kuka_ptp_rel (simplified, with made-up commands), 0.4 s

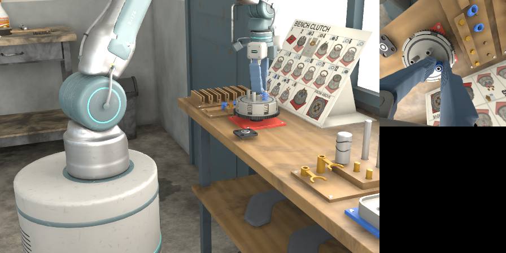R joints -7 25 97 0 57 64, 575 66 85, 0 -1 -100, 83 55 0, 16. Torso joints 84. Base. Camera -291 -1059 437, 46 83 -31, 87 -49 -3

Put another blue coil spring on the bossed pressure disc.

PTP_REL {A1 -0.05, A2 0.00, A3 0.08, A4 0.00, A5 -0.04, A6 0.06}
GRIP(31.0)
